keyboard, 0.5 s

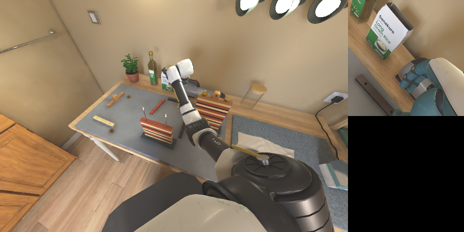R 47 485 636, 0 100 0, 4 0 100, 35, tips 15 22 124, 24 72 125, 7 71 125, -10 40 66, -22 39 59. Base. Head -29 49. Camera 666, 1 78 63, 100 -2 0

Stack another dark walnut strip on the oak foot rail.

> a12 f88 w30 e13
